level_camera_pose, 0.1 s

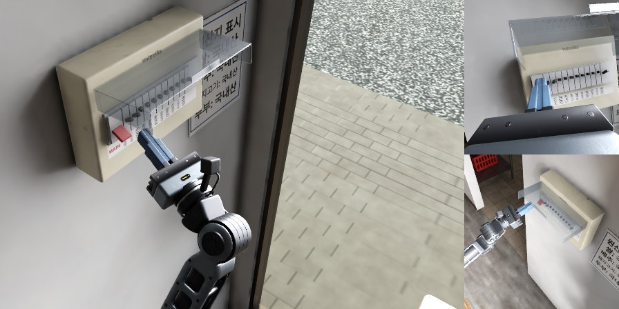R -119 549 650, -64 -34 68, 73 0 68, 0. Camera 2133, 4 66 75, 100 -6 0
R470637412436466568573500568000

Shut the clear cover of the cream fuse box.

R481634410436466569573500568000
